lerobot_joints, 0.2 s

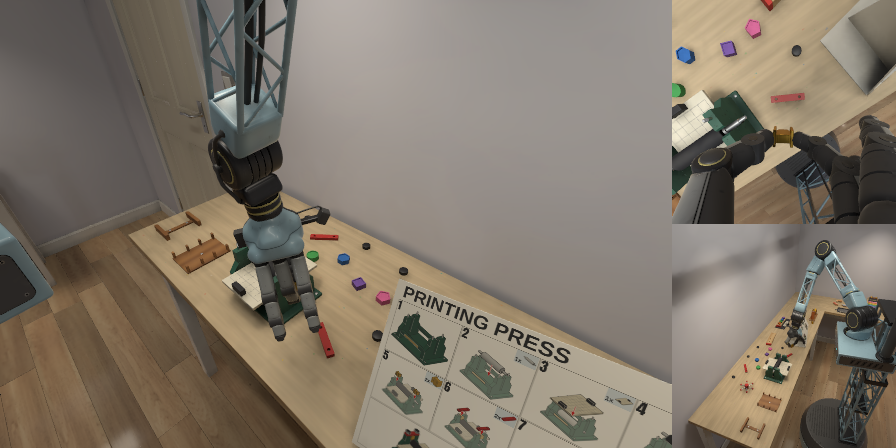R joints 54 51 38 138 71 -33 35, 476 -159 175, 10 -11 -99, -70 -71 0, 21, tips 0 -25 175, 30 104 172, 0 20 178, -30 103 173. Torso joints 749. Base. Camera 148 -519 640, 66 50 -56, 58 -81 -3
{"j1.pos": 53.9, "j2.pos": 51.4, "j3.pos": 38.0, "j4.pos": 138.0, "j5.pos": 71.0, "j6.pos": -33.2, "j7.pos": 34.6, "grip.pos": 14, "thumb_x.pos": 0.0, "thumb_y.pos": -24.6, "thumb_z.pos": 175.3, "index_x.pos": 30.3, "index_y.pos": 104.4, "index_z.pos": 172.4, "middle_x.pos": 0.0, "middle_y.pos": 20.0, "middle_z.pos": 177.7, "ring_x.pos": -30.3, "ring_y.pos": 103.0, "ring_z.pos": 172.7, "t1.pos": 749.1, "forward.pos": 0.0, "left.pos": 0.0, "turn_left.pos": 0.0}

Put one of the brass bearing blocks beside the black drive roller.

{"j1.pos": 48.1, "j2.pos": 48.8, "j3.pos": 37.7, "j4.pos": 136.5, "j5.pos": 74.9, "j6.pos": -28.5, "j7.pos": 17.4, "grip.pos": 5, "thumb_x.pos": 0.0, "thumb_y.pos": -8.7, "thumb_z.pos": 169.1, "index_x.pos": 30.3, "index_y.pos": 105.7, "index_z.pos": 171.5, "middle_x.pos": 0.0, "middle_y.pos": -5.3, "middle_z.pos": 166.6, "ring_x.pos": -30.3, "ring_y.pos": 99.1, "ring_z.pos": 174.1, "t1.pos": 749.8, "forward.pos": 0.0, "left.pos": 0.0, "turn_left.pos": 0.0}
